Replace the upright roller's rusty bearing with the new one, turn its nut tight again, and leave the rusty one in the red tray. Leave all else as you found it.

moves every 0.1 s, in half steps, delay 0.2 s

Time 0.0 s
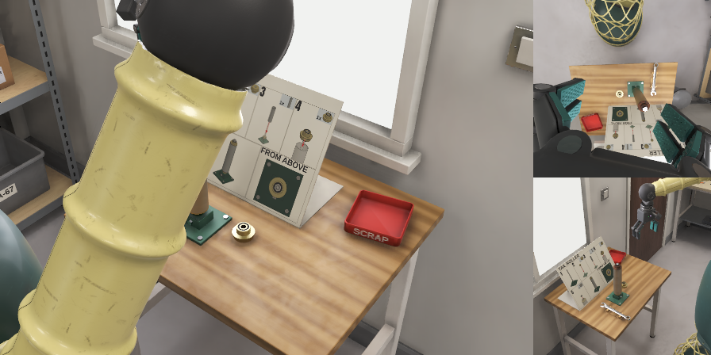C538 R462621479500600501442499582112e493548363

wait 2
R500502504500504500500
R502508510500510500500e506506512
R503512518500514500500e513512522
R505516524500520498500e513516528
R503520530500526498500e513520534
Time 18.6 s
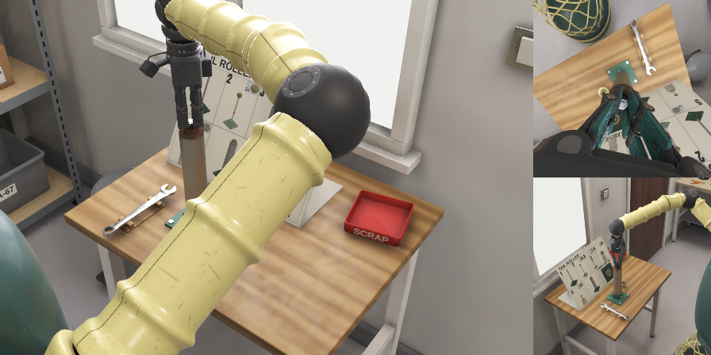C538 R462668516500600500471500596012e519600410

R500500502498396500500e516542509
R500500502498396500500e514540509
R500500502498396500500e512538510
R500500502498398500500e510536510
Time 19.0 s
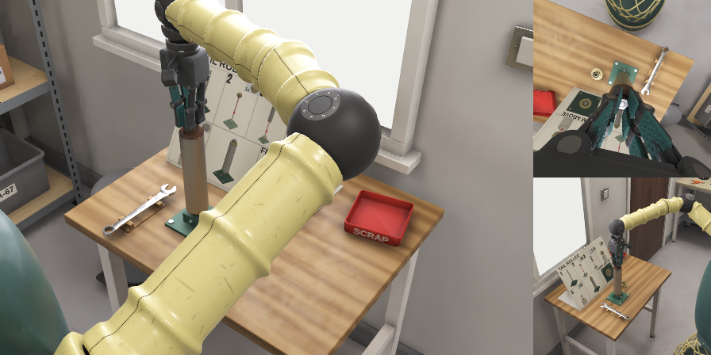C538 R462668516500600500411500546012e523609412

R500500502498396500500e508534510
R500500500498396500500e508534508
R500500502498396500500
R500500502498396500500e504530510
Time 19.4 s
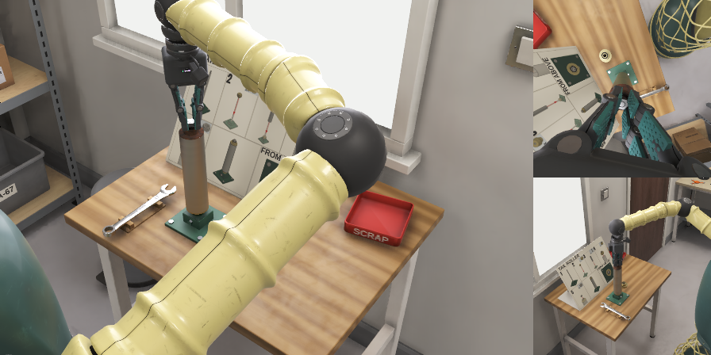C538 R462668516500600501405500469012e526617414

R500500502498398500500e504532510
R500500502498396500500e502530510
R500500502498396500500e502528508
R500502502498400500500e502526508
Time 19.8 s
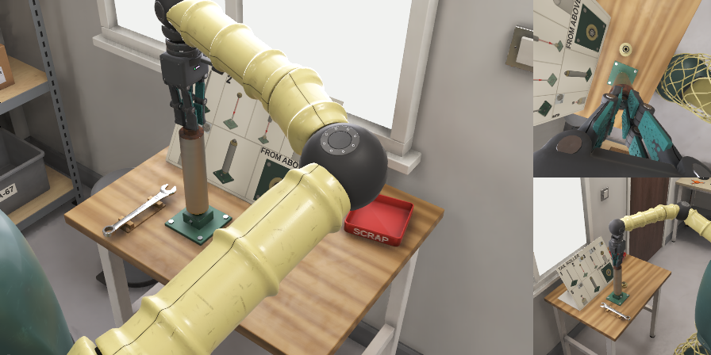C538 R462668516500600501456501410012e527623415

R500502502498402500500e502522506
R500502502498402500500e500522508
R500502502498402500500e500524508
R500502502498402500500e498524510
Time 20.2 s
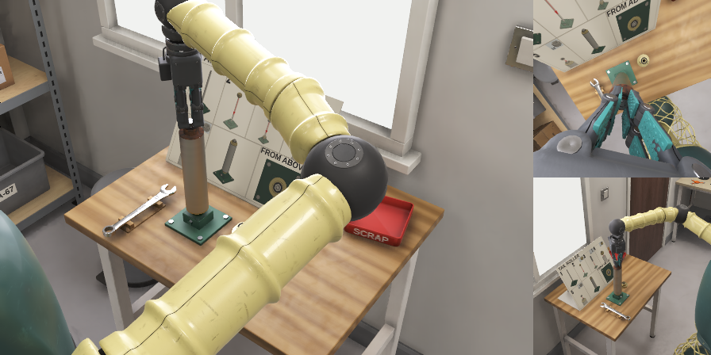C538 R462668516500600501532501405012e528629417

R500502502498402500500
R500502502498402500500e498516506
R500502502498402500500e498522508
R500502502498424500515
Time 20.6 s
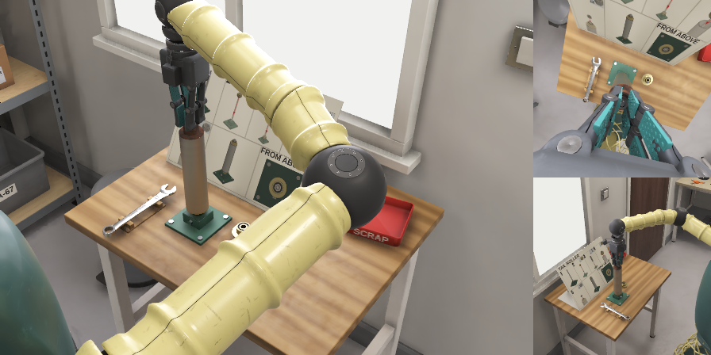C538 R463668516500600501588500453012e528633418

R500502502498464500500
hold
hold
R498498498500500500500
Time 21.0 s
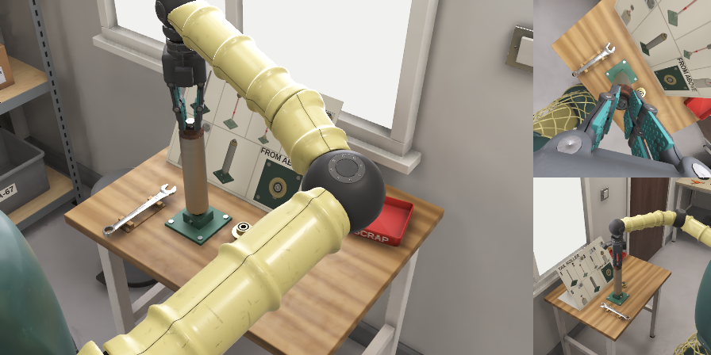C538 R463668516500600500600500505028e528636419

hold
R500500500
hold
hold
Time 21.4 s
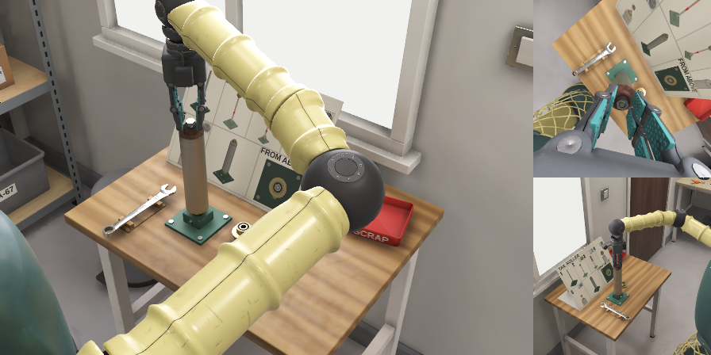C538 R462668516500600500600500505027e528636419

R500500500500542500500e500498500
R500498500500586500500e500490498
R500498500500598498500e500482494
R498500500502598498500e500482494
R498500500502600500500e500482494
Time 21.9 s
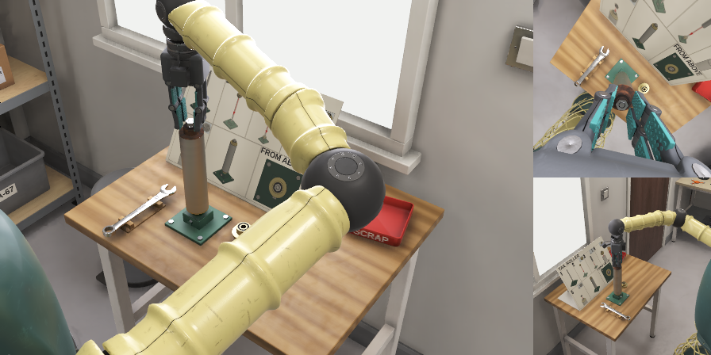C538 R463668516500600500596500473027e528635418

R500500500500600500500e500482494
R500498500500600500500e498478494
R500498500500602500500e498476494
R500500498500600500500e498478494
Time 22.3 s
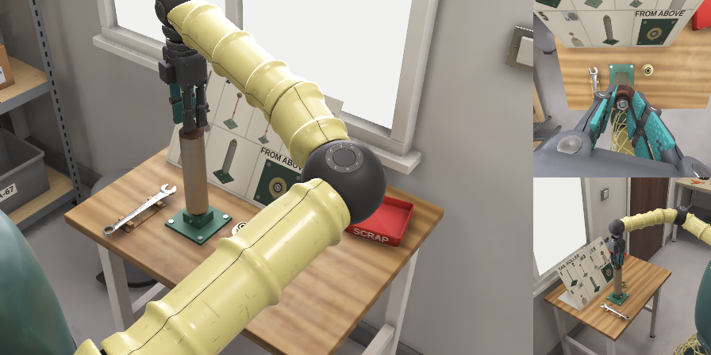C538 R462668516500600500551500414027e528630417

R500500500502598498500e498478494
R500500500502600498500
R500498500500600500500e496472492
R500498500500600500500e496478494
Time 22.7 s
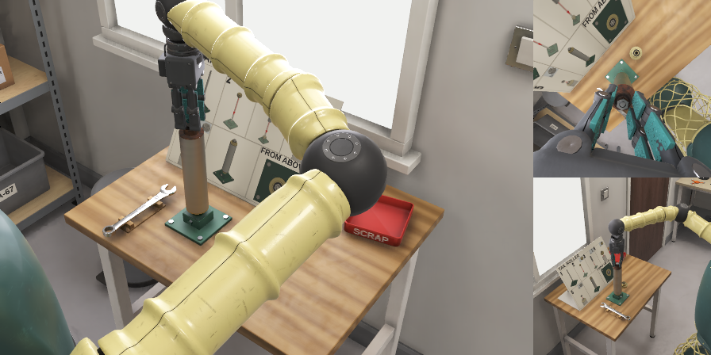C538 R462668516500600500476500403027e527625416

R500500500500600500500e494476494
R498498500502600500500e494470492
R498498498502600500500e494470492
R500498500500598500500e492468492
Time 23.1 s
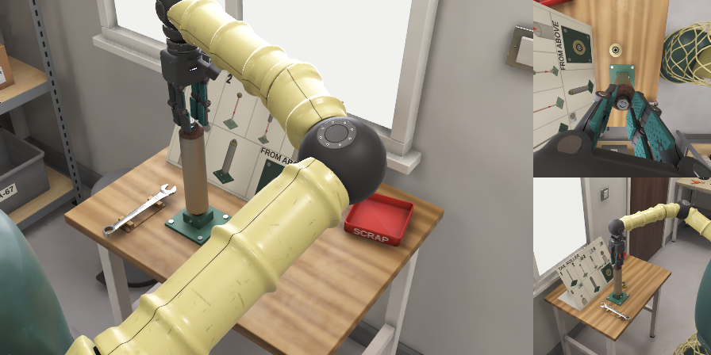C538 R463668516500600500415500447027e526619415

R500500500500600500500e488468494
R500498500500600498500e488466492
R500498498500598500500
R500498500502598500500e486462491
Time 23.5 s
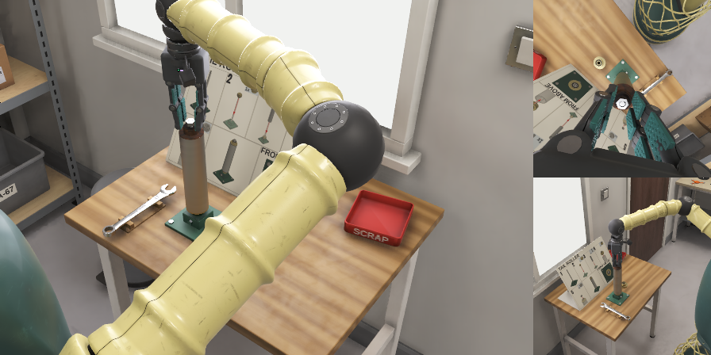C538 R462668516500600500402500522027e524612413

R500500500502594498500e486468493
R498500500500558500500
R500498500500520500500
hold
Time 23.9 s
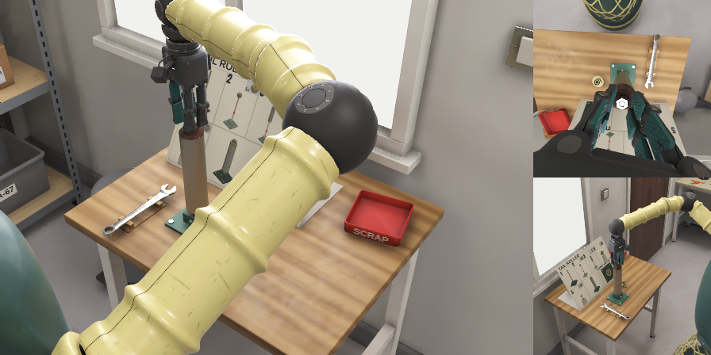C538 R462668516500600500443500582027e521604411

R500500500500500500473
hold
hold
hold
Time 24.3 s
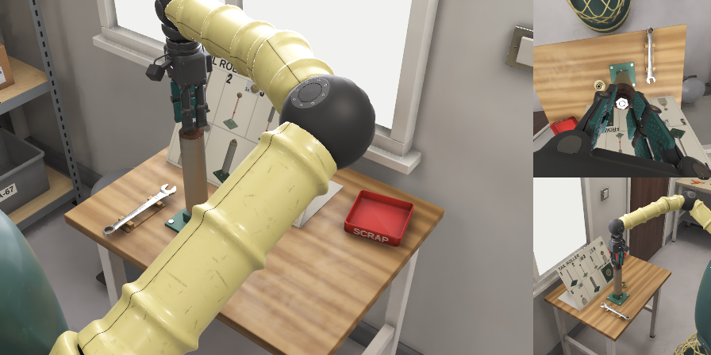C538 R462668516500600500451500587027e520603411

hold
hold
R500500500500492500500
R500500500500456500500e510520504
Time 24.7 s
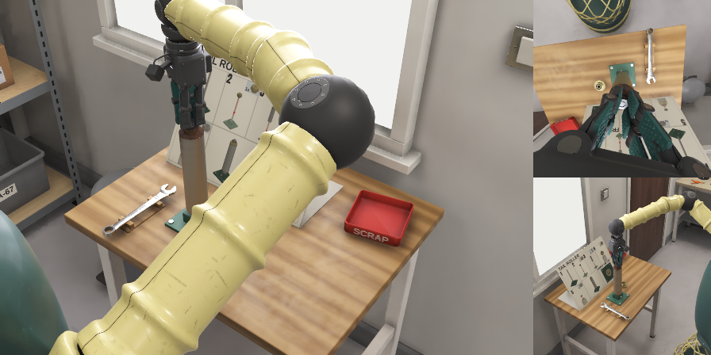C538 R462668516500600500450500587012e520603411

R500500500500418502500
R500500502500402502500e516538507
R500500502500400500500e516542509
R500500502498400502500e514540509
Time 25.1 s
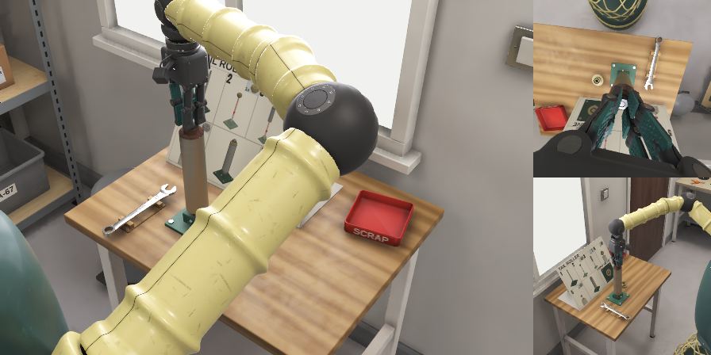C538 R462668516500600500425500566012e522606412

R500500502498400502500e510536510
R500500502500398500500e510534508
R500500502500398500500e508532508
R500500502498400502500e508532508
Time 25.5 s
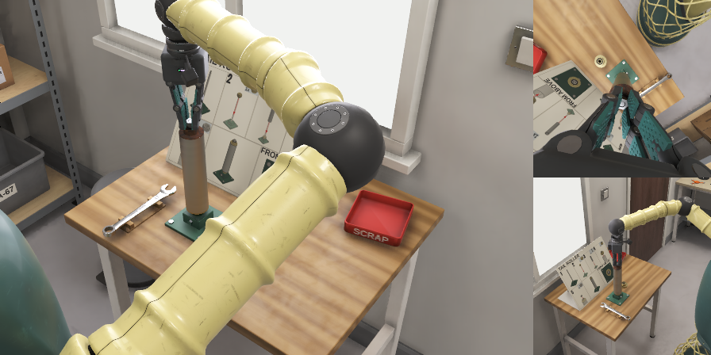C538 R462668516500600500400500495012e525614413

R500500502498400500500e506532508
R500500502500398500500e506532508
R500500502498398502500e504530508
R500500502498398500500e502526508
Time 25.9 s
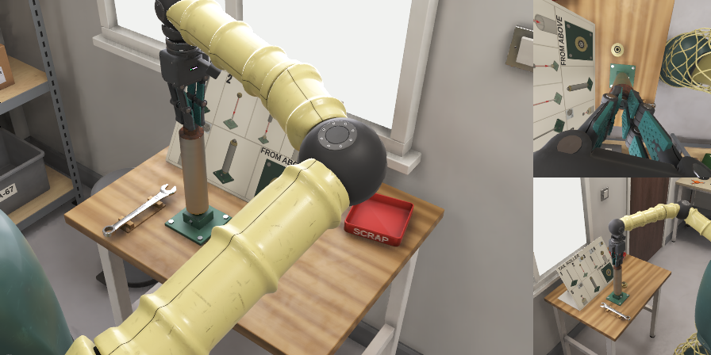C538 R462667516500600500432500427012e527621415

R500500502500400500500e502526508
R500500502500400502500e502524508
R500500502498398500500e502524506
R500500502498398500500e500524508
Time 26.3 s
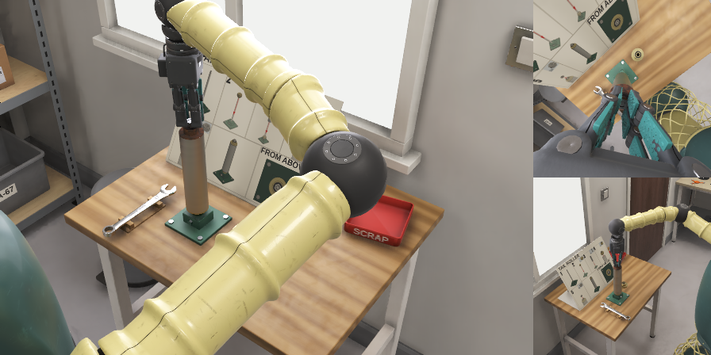C538 R462667516500600500503500400012e528627417

R500500502498400502500e500520506
R500500502498398502500e500520506
R500500502498398500500e500520506
R500500502498400500500e500516504
